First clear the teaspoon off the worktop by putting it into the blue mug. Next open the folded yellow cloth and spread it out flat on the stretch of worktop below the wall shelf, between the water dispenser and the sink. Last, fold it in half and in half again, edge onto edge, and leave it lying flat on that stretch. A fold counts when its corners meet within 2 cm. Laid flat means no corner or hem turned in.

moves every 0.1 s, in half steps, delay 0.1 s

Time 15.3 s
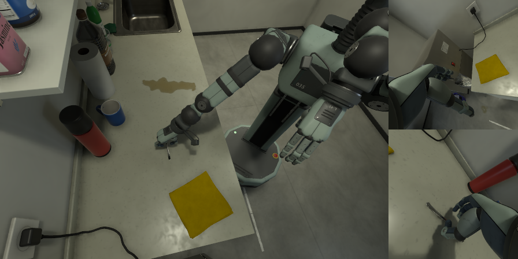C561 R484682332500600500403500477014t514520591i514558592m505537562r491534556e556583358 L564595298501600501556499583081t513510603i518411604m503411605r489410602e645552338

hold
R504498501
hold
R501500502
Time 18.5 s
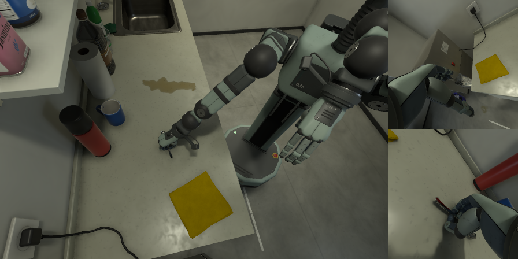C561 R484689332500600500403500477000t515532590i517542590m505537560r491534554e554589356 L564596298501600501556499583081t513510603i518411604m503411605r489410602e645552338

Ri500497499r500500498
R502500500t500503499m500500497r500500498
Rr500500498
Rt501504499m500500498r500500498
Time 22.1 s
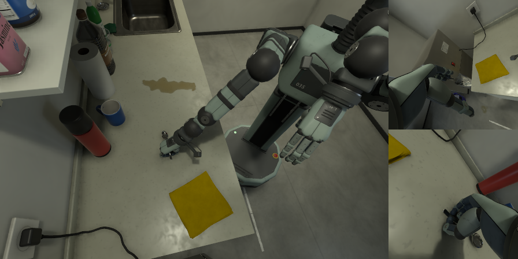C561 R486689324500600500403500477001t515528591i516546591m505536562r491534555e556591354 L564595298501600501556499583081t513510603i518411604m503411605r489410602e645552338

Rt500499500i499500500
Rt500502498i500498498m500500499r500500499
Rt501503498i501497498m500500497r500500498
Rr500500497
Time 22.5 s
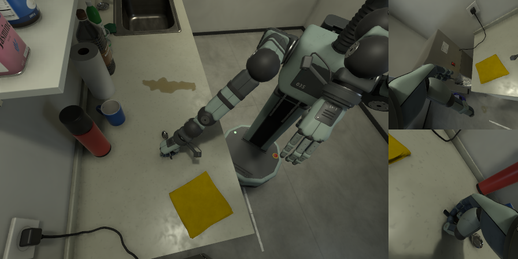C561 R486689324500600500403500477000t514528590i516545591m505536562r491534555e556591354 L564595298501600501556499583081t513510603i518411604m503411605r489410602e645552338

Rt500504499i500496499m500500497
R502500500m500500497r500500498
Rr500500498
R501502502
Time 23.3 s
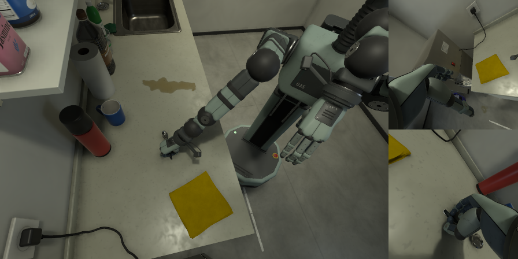C561 R486689324500600499403500477000t514528590i516544591m505536556r491535550e556591354 L564595298501600501556499583081t513510603i518411604m503411605r489410602e645552338

hold
R502496500
R502492500
R502488500
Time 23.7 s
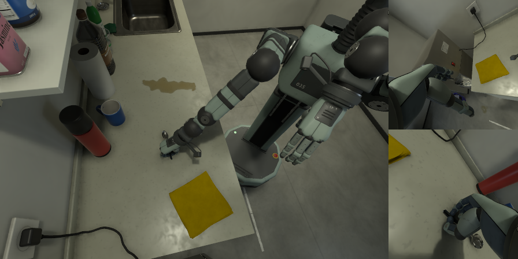C561 R486689324500600500403500477000t514528591i516544591m505536555r491535550e556591354 L564596298501600501556499583081t513510603i518411604m503411605r489410602e645552338

R503484503t501506497i500496499m500501499r500501499
R503480503
R502478500
R502478499502500500500m500501498r500501498
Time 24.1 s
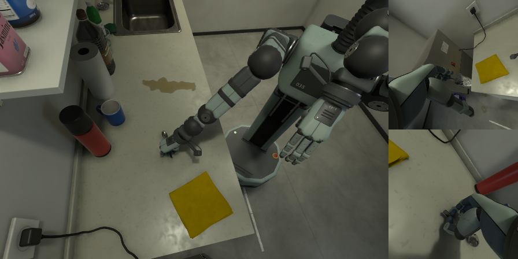C561 R486686324500600500403500477000t515528591i516543591m505537554r491536549e557589354 L564595298501600501556499583081t513510603i518411604m503411605r489410602e645552338

R502480500
R502488500
hold
hold
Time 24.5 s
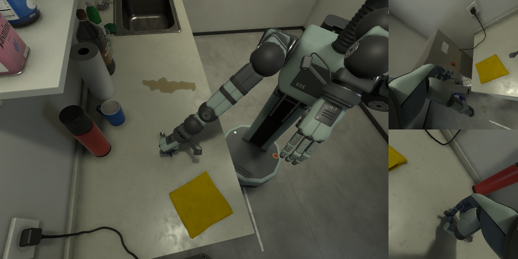C561 R486683324500600500403500477000t515528591i516543591m505538553r491537547e558587355 L564595298501600501556499583081t513510603i518411604m503411605r489410602e645552338

R499486506490502498500
R493472513480502497500
R487462519470504495500
R484456523465504493500
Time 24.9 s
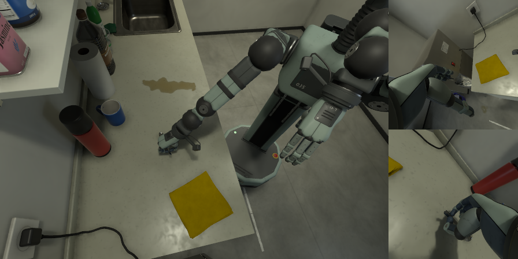C561 R484679325501600491402499478000t515528591i516543591m505538553r491537547e556584358 L564596298501600501556499583081t513510603i518411604m503411605r489410602e645552338

R482454524462506495500
R482454522462506495500
R482456522463504493500t500505498i501496498
R478454523465504493500
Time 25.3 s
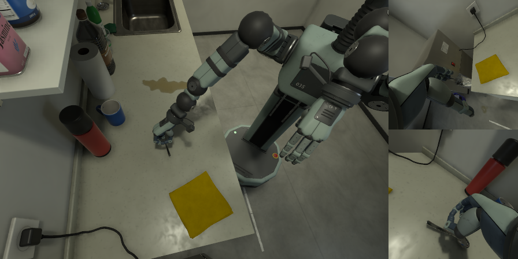C561 R480670329505593463402498483000t515532589i516541590m505538553r491537547e548575369 L564595299501600501556499583081t513510603i518411604m503411605r489410602e645552338

R470448528468504494500
R479462519480502497500t500504499i500496498
R494484509
hold
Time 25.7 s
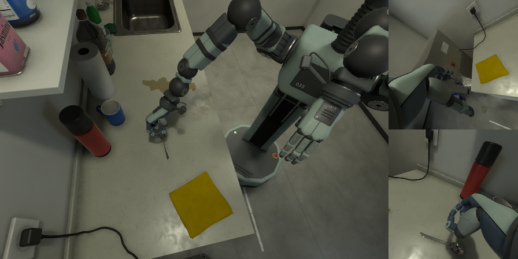C561 R475662334507584447401499485000t514532590i516541590m505538553r491537547e541571382 L564595299501600500556499583081t513510603i518411604m503411605r489410602e645552338

hold
R506504500508500508500t500502499i500499499
R510512502516500517500t500499500i499503500m500500502r500499502
R515518500521500522500t500493501i499511501m500499504r500497505
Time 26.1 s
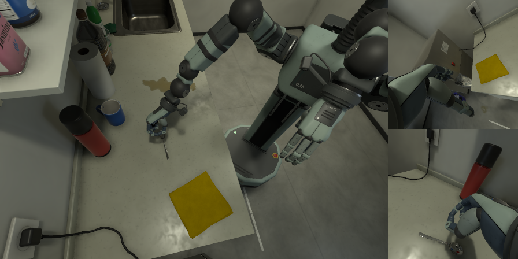C561 R475662333505586449401497485000t514532590i516541591m505538553r491537547e542571381 L564596298501600501556499583081t513510603i518411604m503411605r489410602e645552338

R517520498523500524500t500491502i498513501m500499508r500499506
R517522498525500525500t500493501m500499507r500498506
R515522500526500527500m500500505r500500504
R515522500526500527500t500499499
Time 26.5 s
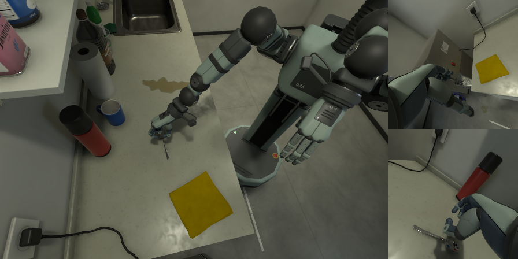C561 R478667334488593466403481483008t514524591i515554592m506537561r492534554e550573370 L564595298501600501556499583081t513510603i518411604m503411605r489410602e645552338

R515522500527500525500r500500501
R513522499525500525500
R513524499523500524500
R513528499516500517500
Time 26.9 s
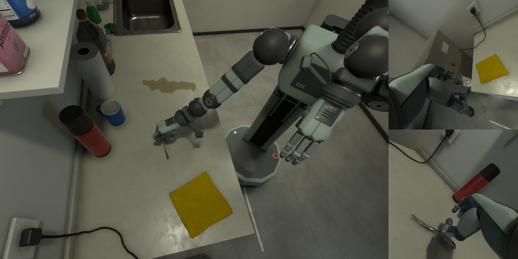C561 R479673334470594484408467477009t514524590i514555592m506537562r492534556e558580359 L564595298501600501556499583081t513510603i518411604m503411605r489410602e645552338

R510536501510500511500e499538479
R506540501e479534493
R501540502e476532496
R501526502
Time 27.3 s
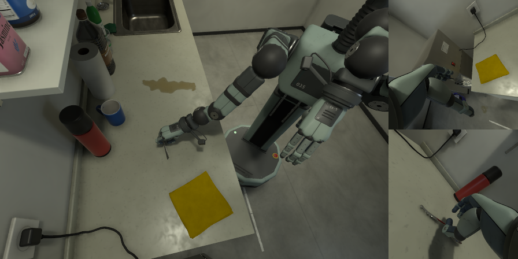C561 R480679334464593490411462475009t514524590i514555592m506537562r492534556e559587354 L564595298501600501556499583081t513510603i518411604m503411605r489410602e645552338

hold
hold
hold
hold
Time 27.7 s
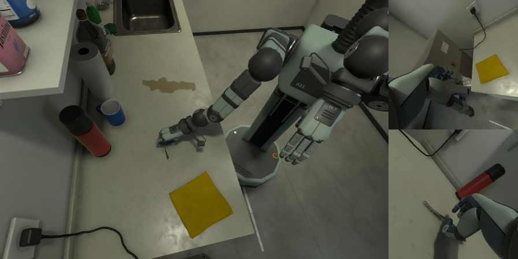C561 R480683334464593490411462475009t514524590i514555592m506537562r492534556e558590354 L564595298501600501556499583081t513510603i518411604m503411605r489410602e645552338

R502506500
R500512498
R500516498
R502516499
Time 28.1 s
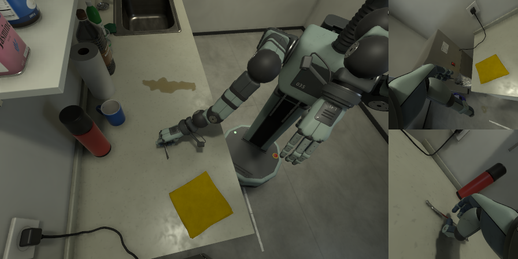C561 R480685333464593490411462475009t514524590i514555592m506537562r492534556e557591353 L564595298501600501556499583081t513510603i518411604m503411605r489410602e645552338

hold
R502500500
hold
hold
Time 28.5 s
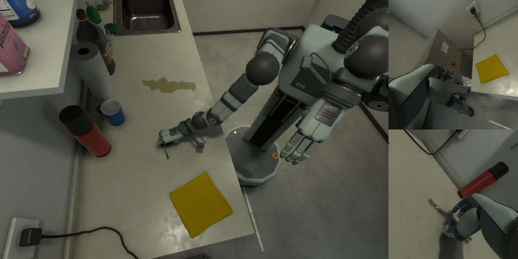C561 R480686333464593490411462475009t514524590i514555592m506537562r492534556e557593353 L564595298501600501556499583081t513510603i518411604m503411605r489410602e645552338

R500500500503500495500t500501501i500498500
R500502500505500489500t500505500i500495500
R500502500503500486500
R500502500503500488500i501495500
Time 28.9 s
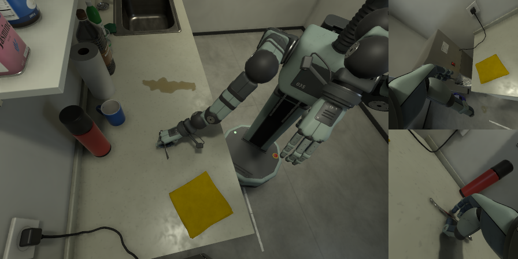C561 R480687333469595492409468474006t514526591i515552592m506537562r492534556e556592354 L564595298501600501556499583081t513510603i518411604m503411605r489410602e645552338

R502500500502500492500i501495500
Ri501495500
Rt500501500i500495499
Rt500503500i500495499
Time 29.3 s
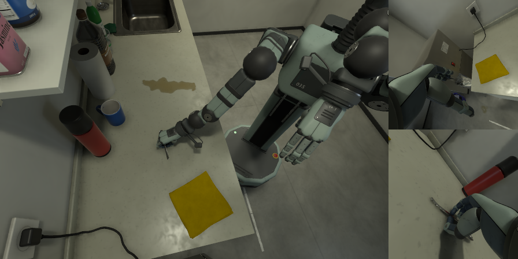C561 R480688333474596493407473474001t514529590i516547592m506537562r492534556e554591355 L564596298501600501556499583081t513510603i518411604m503411605r489410602e645552338

Rt500501500i500499500
R502498500t500501499i500498499r500500499
Rt501503498i501496498m500500497r500500497
hold
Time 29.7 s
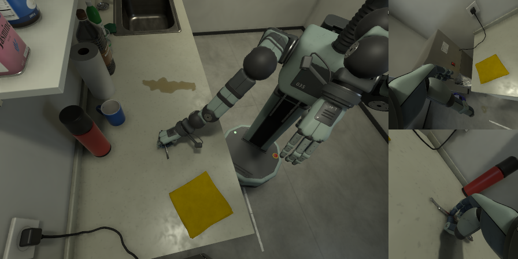C561 R480687333474596493407473474000t514529591i516545592m506537562r492534555e554591355 L564595298501600501556499583081t513510603i518411604m503411605r489410602e645552338

Rt501504499i501496498r500500498
Rm500500497r500500498
Rr500500498
Rm500500497r500500498
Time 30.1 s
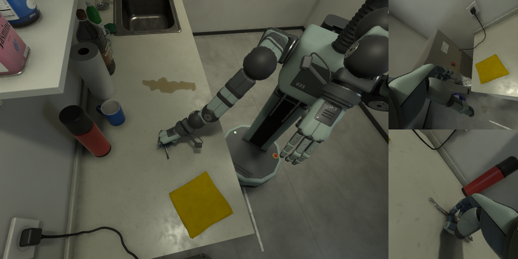C561 R480687333474596493407473474000t515530590i516544592m506537558r492534552e554591355 L564595298501600501556499583081t513510603i518411604m503411605r489410602e645552338

Rr500500498
hold
Rm500500498r500501498
hold
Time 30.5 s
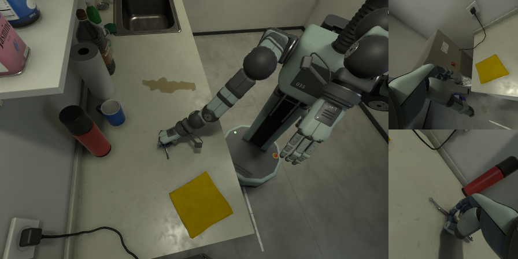C561 R480687333474596493407473474000t515531590i516544592m506537556r492534550e554591355 L564595298501600501556499583081t513510603i518411604m503411605r489410602e645552338

hold
R502500500502500490500
R502500500505498479500
R500500500507498473500
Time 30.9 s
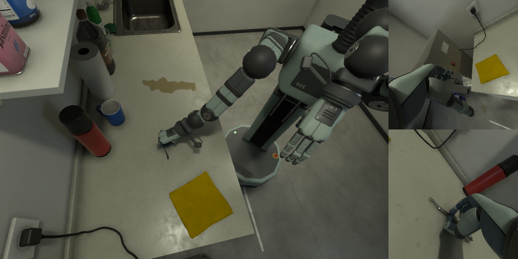C561 R480687333476597494407475474000t515531590i516544592m506537554r492535548e554590356 L564595298501600501556499583081t513510603i518411604m503411605r489410602e645552338

R500500500509500473500
R500500500509500473500
R502500500506500475500i500497499r500501500
R504500501504500484500t500501500i500499500r500501500
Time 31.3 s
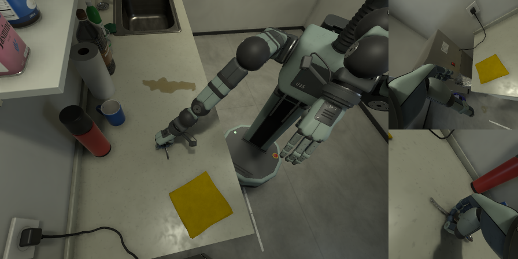C561 R480688333498600500404498473000t515530590i516544591m506537554r492535548e549587360 L564595298501600501556499583081t513510603i518411604m503411605r489410602e645552338

Rt500499500i500501500r500499500
Rr500499500
R502502500500500500500t500499500i500501500
Rt500499500i500501500
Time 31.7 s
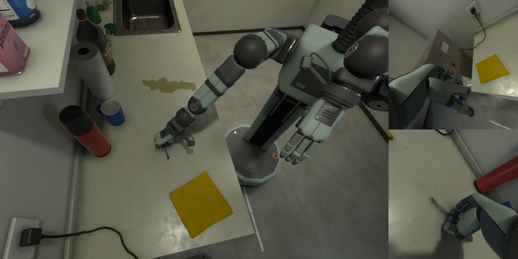C561 R481688333503600501404503473000t515529591i516545591m506537554r492535548e547587362 L564595298501600501556499583081t513510603i518411604m503411605r489410602e645552338

Rt500496500i500503500
Rt500492500i499510500m500500502r500500502
Rt500492500i499510500m500500505r500499504
Rt500496500i499507500r500499505
